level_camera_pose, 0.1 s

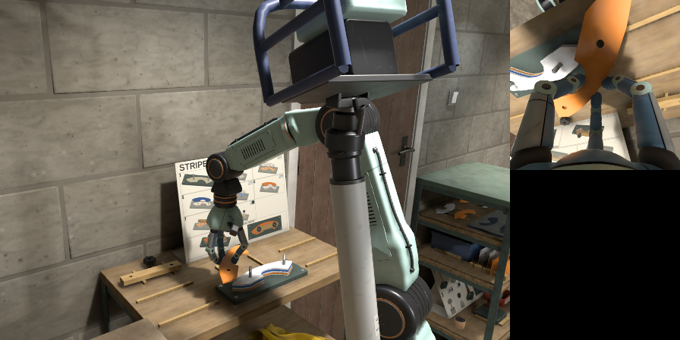R -68 539 1047, 0 100 -1, -98 0 20, 24, tips 0 -24 147, 16 11 144, -14 10 144. Base. Camera 1480, 1 27 96, 100 -2 0
R483635512500600499402500520024t500500500i500500500m500500500 B500500500

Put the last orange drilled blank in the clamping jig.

R493635518500600499412501548009t500516493i498489498m500489498
